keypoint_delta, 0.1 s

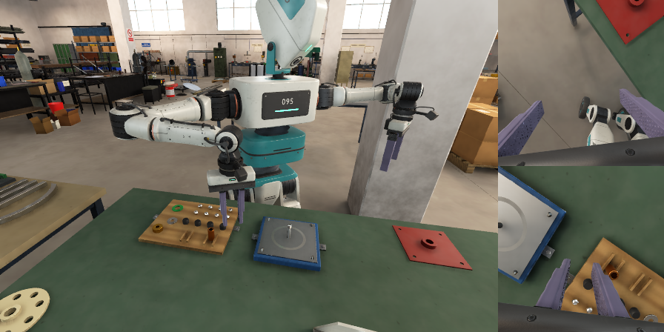R -47 461 582, 1 100 -1, -97 1 -23, 36. L 538 373 823, 0 100 0, -66 0 -75, 128. Base. Camera 539, 0 43 90, 100 -1 0

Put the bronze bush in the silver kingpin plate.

R451503501498500501498500501 L500500500500500500500500500 B500500500
